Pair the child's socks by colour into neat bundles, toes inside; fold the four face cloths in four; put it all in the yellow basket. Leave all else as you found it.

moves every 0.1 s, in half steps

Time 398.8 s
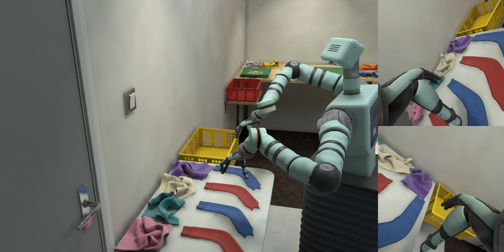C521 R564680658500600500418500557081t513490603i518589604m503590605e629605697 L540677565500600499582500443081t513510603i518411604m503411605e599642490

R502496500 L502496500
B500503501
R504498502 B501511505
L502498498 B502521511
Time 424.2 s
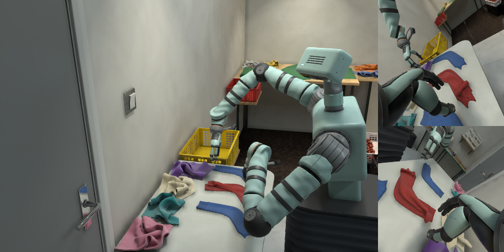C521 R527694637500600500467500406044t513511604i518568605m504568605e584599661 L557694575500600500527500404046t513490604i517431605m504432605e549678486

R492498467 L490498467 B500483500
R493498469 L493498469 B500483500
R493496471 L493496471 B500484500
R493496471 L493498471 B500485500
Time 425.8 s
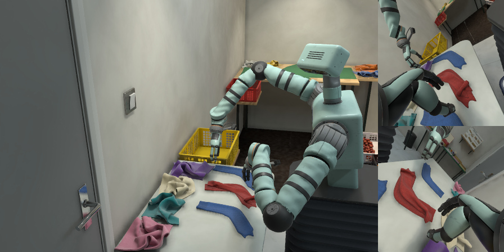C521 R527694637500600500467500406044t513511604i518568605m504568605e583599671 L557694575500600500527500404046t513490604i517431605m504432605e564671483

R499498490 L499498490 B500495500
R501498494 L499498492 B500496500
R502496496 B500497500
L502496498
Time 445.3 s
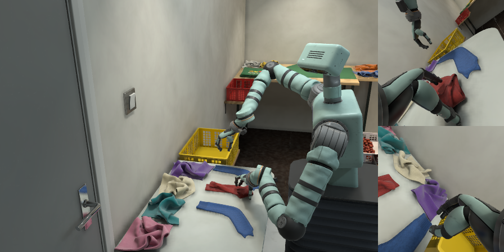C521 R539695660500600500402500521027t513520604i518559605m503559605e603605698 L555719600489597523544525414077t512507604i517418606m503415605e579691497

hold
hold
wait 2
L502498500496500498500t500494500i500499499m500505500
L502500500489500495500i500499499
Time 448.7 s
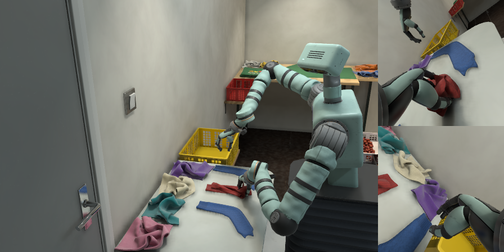C521 R539695660500600500402500521027t513520604i518559605m503559605e603605698 L555721600495599509546511412028t513476605i518413605m503459606e574691503

Lt500494499
Lt500493499m501502499
Lt500496499i500502501m501504499
Lt500490497i499507502m501506497
Lt499499499i500504500m500503498
L502498500498498498500i500502500
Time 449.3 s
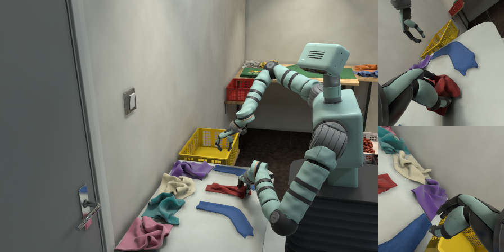C521 R539695660500600500402500521027t513520604i518559605m503559605e603605698 L554721600495599509546511412024t513475605i518418606m503459606e574691503

L500494502496498496500t499500500i500500499m500502499
L500492504496496496500t500500499i500498498
L500490504494496497500i500497498
L498488504492496497500t500499500i500496498
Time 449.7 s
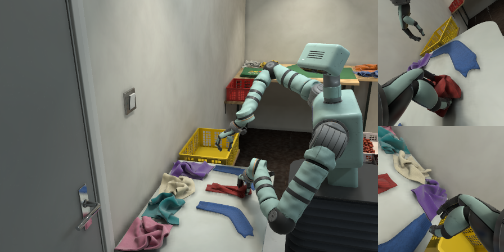C521 R539695660500600500402500521027t513520604i518559605m503559605e603605698 L554720601497600505548506413025t513477604i517421607m503460606e573691506

L498486504491496495500t500499500i500494499
L498486504491496495500t500491498i500498500m501505498
L498490504494496497500t501483495i500505501m501507496
L500492504496496496500t501480493i500510502m501508495
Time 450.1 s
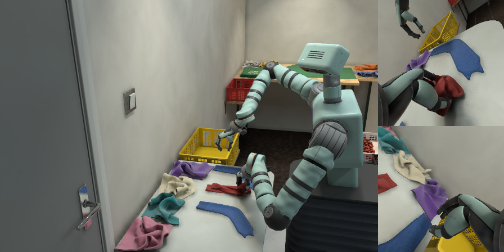C521 R539695660500600500402500521027t513520604i518559605m503559605e603605698 L554718602501600499551499414022t514475604i517420607m504460606e570690510

L500492502496496498500i500508501
Lm500509495
L502496500498500500500i500502500m500510495
hold
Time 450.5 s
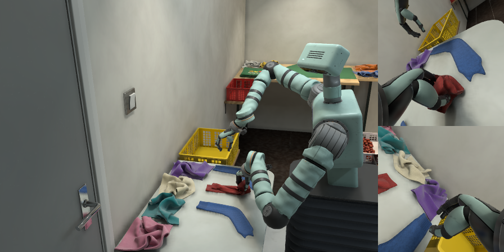C521 R539695660500600500402500521027t513520604i518559605m503559605e603605698 L554718602502600497552496415014t515470603i517428608m504458607e570690512

Li500501500
Lt499488496
Li500501500
Li500501500
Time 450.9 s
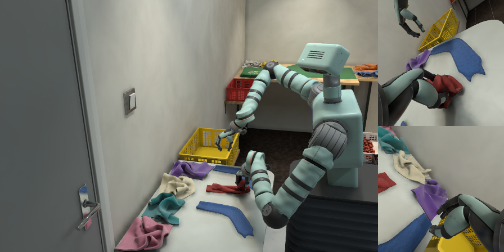C521 R539695660500600500402500521027t513520604i518559605m503559605e603605698 L554718602502600497552496415007t517464601i517429608m501459606e570690512

Li500502500
hold
Lt498492497
L500498500500500498500
L500496500496498496500
L498494502491494495500i500501499
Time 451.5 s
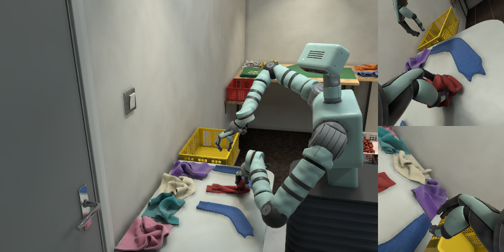C521 R539695660500600500402500521027t513520604i518559605m503559605e603605698 L553717602504600494553493416004t518462601i517431608m501460606e569690513

L496494504489492491500
L497494506487492489500
L497492506485490488500t497493497
L497492506485490488500t497492497i500501500
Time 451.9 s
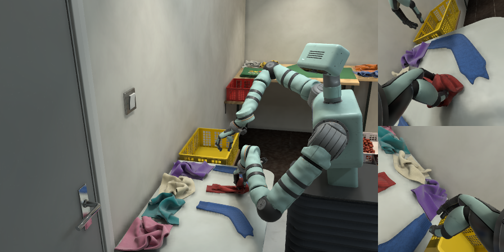C521 R539695660500600500402500521027t513520604i518559605m503559605e603605698 L553716604513598484558480421003t518461601i517432607m502460606e566689520

L497492506483490488500
L497492506483490488500
L495492509485490488500
L495494507485490488500
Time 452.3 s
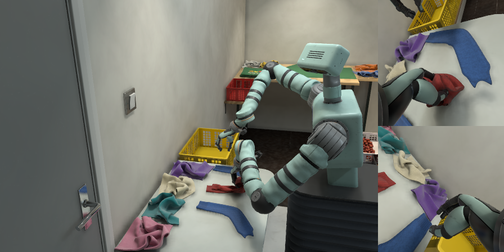C521 R539695660500600500402500521027t513520604i518559605m503559605e603605698 L552715605524593474561464429001t518460601i517432607m502460606e562686528

L496494504485492488500
L496494504487492491500
L498494504491494493500
L500494500493496495500
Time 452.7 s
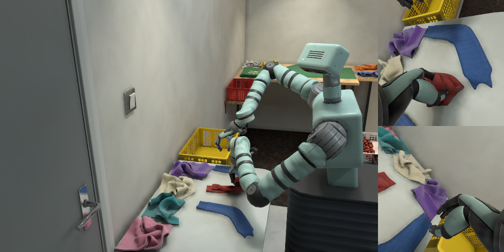C521 R539695660500600500402500521027t513520604i518559605m503559605e603605698 L551715606533589467562454436001t518460601i517432607m502460606e559683534

Li500501500
hold
hold
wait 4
L500498500498498498500
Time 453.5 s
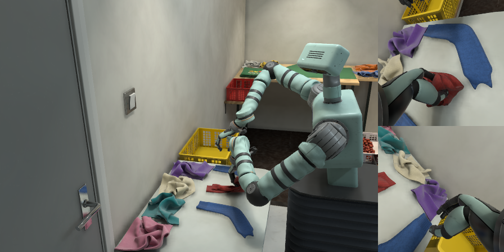C521 R539695660500600500402500521027t513520604i518559605m503559605e603605698 L551715606533588466562453437001t518460601i517432607m502460606e559682534

L496498502495494494500
L494496503493492491500
L494496503493492487500
L492498503493490487500
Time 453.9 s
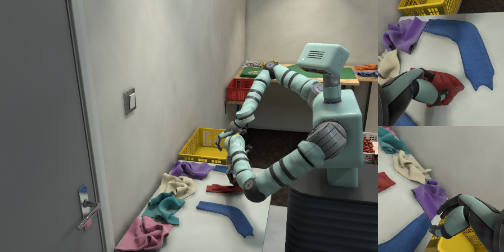C521 R539695660500600500402500521027t513520604i518559605m503559605e603605698 L550715607542583464561444444001t518460601i517432607m502460606e557680537

L490498505491488487500
L492496505488488485500
L490496503488488485500
L490498503490488485500
